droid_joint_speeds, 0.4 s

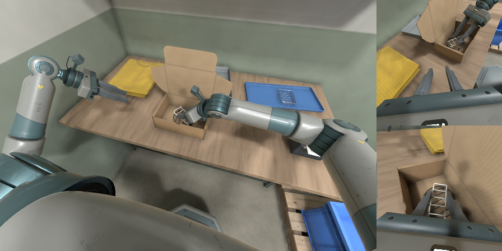R joints 69 11 -88 105 -136 56 38, 563 211 49, 31 62 -72, 89 -45 0, 50. L joints -3 52 34 117 -90 92 -32, 488 471 143, 49 -51 -71, -72 -69 0, 41. Torso joints 666. Base. Camera 124 29 582, 56 21 -80, 35 -94 0

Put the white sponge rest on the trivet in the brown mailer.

[-0.02, 0.00, 0.00, -0.02, -0.01, -0.01, -0.01, 0.48, 0.00, 0.00, 0.00, 0.00, 0.00, 0.00, 0.00, 0.68, 0.000, 0.000, 0.000, 0.000]
